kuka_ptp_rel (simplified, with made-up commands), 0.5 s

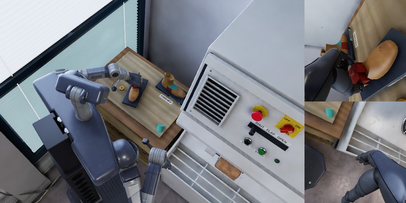R joints 102 69 -83 144 75 -101 38, 222 -270 238, -42 0 -91, 91 0 -42, 96, tips 15 -12 123, 21 106 124, 4 106 125, -13 107 122, -28 104 102. L joints 84 52 -102 98 57 -40 -50, 494 281 90, 39 25 -89, -54 84 0, 28, tips 14 -17 124, 15 -75 125, 6 -44 63, -10 -43 56, -22 -41 51. Torso joints 585. Base. Camera -112 -570 1666, 33 38 -86, 81 -59 6

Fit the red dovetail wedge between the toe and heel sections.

R: PTP_REL {A1 -0.10, A2 0.01, A3 0.00, A4 -0.03, A5 -0.02, A6 -0.01, A7 0.07}
L: PTP_REL {A1 0.43, A2 -2.13, A3 -2.24, A4 -3.05, A5 -0.56, A6 3.02, A7 -2.27}
L: GRIP(13.0)
L: SET_thumb({thumb_x 0.6, thumb_y -1.0, thumb_z -0.5})
